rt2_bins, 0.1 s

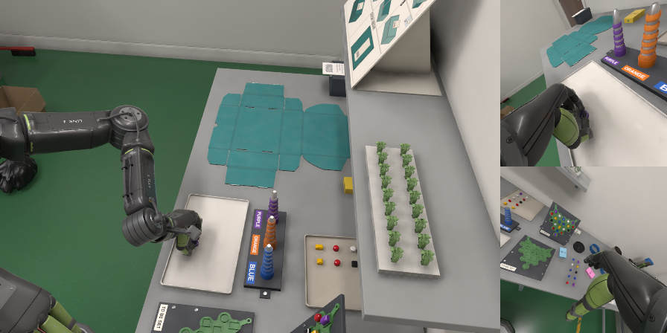R 445 -103 333, 0 0 -100, 100 0 0, 96, tips 15 -12 123, 21 106 124, 4 106 125, -13 107 122, -28 104 102. L 467 312 7, 21 5 -98, 2 -100 -5, 6, tips 18 -30 106, 18 -60 108, 7 -43 71, -10 -40 63, -21 -39 57. Base. Camera 787 -288 913, -21 69 -69, 95 30 1

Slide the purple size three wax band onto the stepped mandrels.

0 128 128 128 128 128 128 0 128 128 128 128 128 128 128 128 128 128 128 128 128 128 128 135 133 136 128 128 128 249 128 128 128 128 128 128 128 128 128 128 127 128 128 127 127 128 128 128
